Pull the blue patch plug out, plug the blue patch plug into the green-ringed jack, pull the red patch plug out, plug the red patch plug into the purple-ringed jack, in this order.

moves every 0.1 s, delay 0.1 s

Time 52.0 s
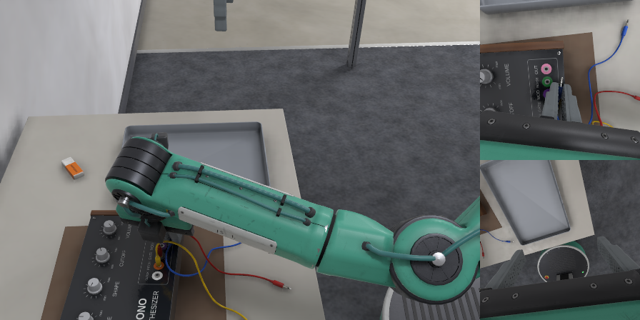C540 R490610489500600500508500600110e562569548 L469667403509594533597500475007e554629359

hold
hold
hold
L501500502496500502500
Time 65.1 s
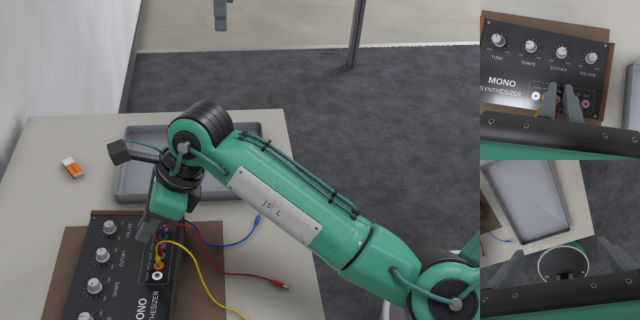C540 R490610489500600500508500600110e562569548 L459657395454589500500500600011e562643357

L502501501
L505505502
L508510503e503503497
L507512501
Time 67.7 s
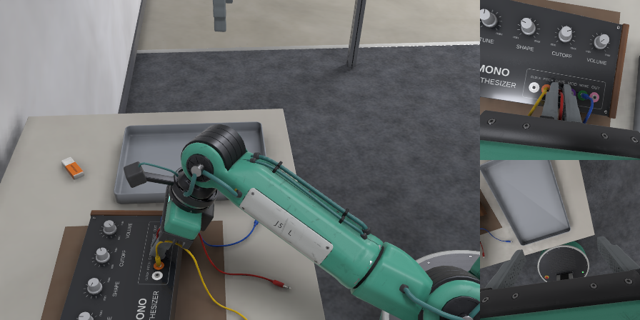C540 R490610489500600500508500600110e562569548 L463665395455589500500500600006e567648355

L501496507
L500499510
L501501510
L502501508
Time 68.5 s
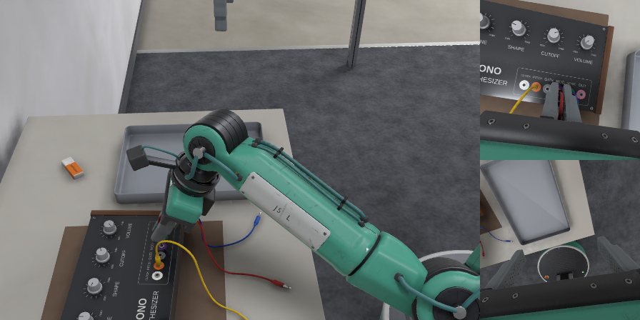C540 R490610489500600500508500600110e562569548 L463663400455589500500500600006e565648357

hold
L502502500
L501503500
L501505501
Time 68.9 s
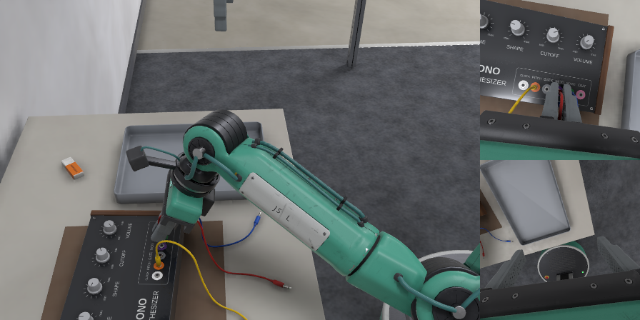C540 R490610489500600500508500600110e562569548 L463664400455589500500500600006e565648357

L501506501
L501509500
L501511500
L501514500
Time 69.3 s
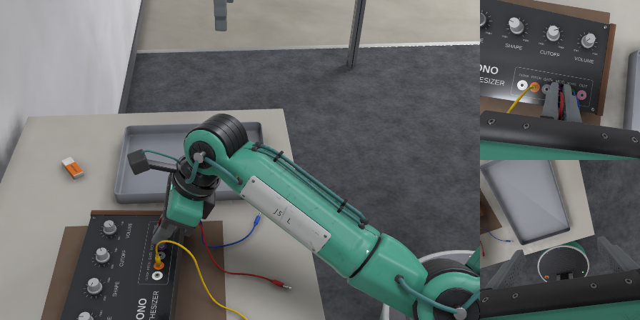C540 R490610489500600500508500600110e562569548 L463665400454589500500500600006e566649358

L501514501
hold
L501510501
hold
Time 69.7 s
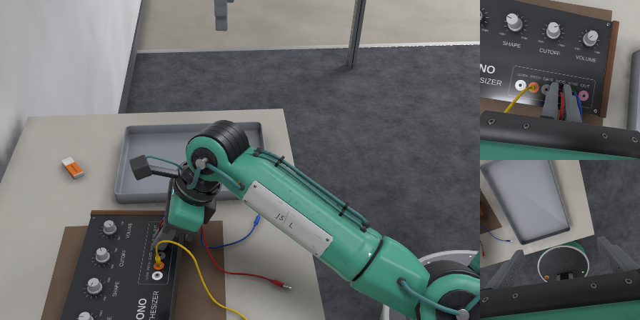C540 R491610489500600500508500600110e562569548 L463668400454589500500500600007e566650358

hold
L501506500
L501503500500500499510
L501502500500500499504
hold
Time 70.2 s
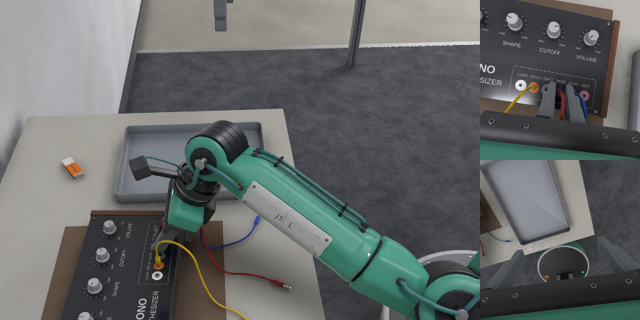C540 R490610489500600500508500600110e562569548 L463668400454589500500500600016e566650358

hold
hold
L500498500
L497496500
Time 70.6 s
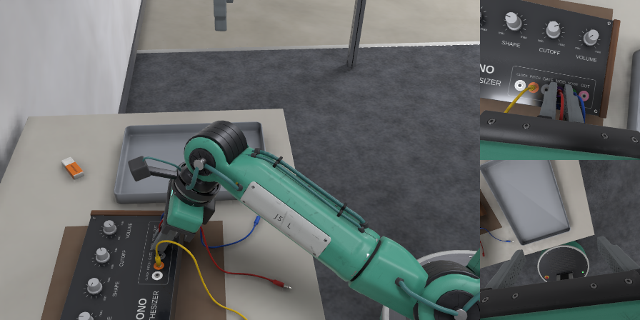C540 R490610489500600500508500600110e562569548 L463668400455589500500500600010e566650358

L494492501
L494488501
L495484501
L496481500
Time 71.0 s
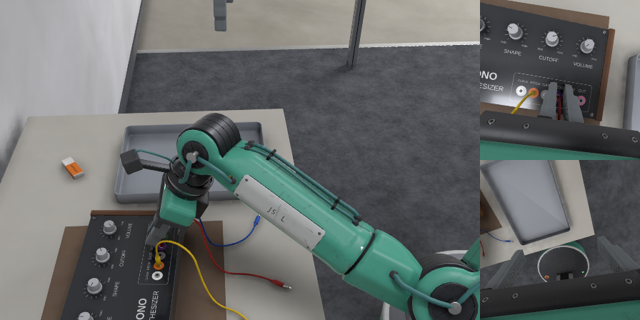C540 R490610489500600500508500600110e562569548 L461664400455589500500500600010e564648359

L495477500
L496473501
L500465501
L506460501500500500540
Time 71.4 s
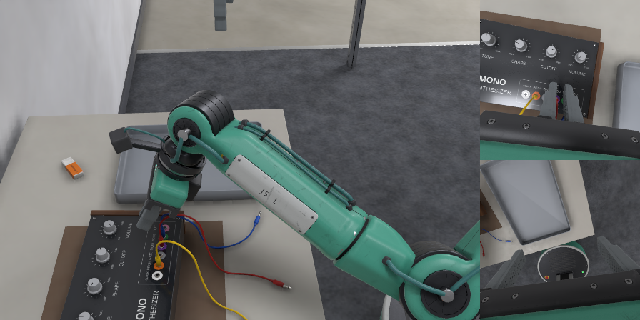C540 R490610489500600500508500600110e562569548 L459654400455589500500500600010e561643360

L516460500500500500540
L525465500500500500540e498490491
L528473499500500500540
L526482499500500500540
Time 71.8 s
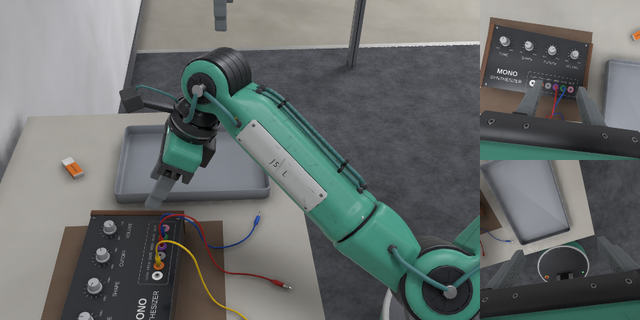C540 R490610489500600500508500600110e562569548 L466637400454589500500500600063e559638358

L520491500500500500536
L514496500
L508498500
hold
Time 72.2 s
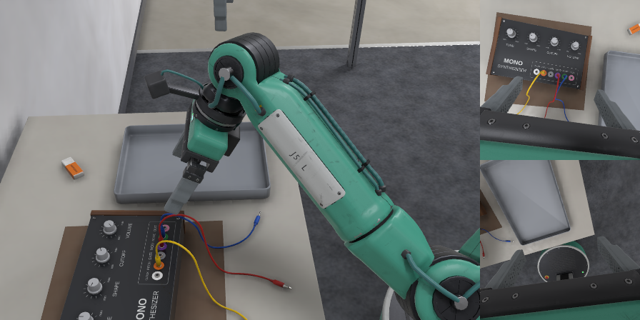C540 R490610489500600500508500600110e562569548 L473634400454589500500500600110e560639355

hold
hold
hold
hold
